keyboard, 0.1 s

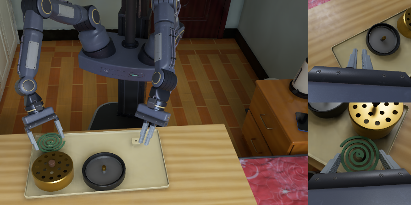R -331 997 900, 39 78 -48, -77 0 -64, 95. L 28 892 827, -26 80 -55, -90 0 43, 11. Base. Camera 1798, 5 65 76, 100 -7 0

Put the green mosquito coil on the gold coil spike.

R> d1 x3 L> d18 r5 w5
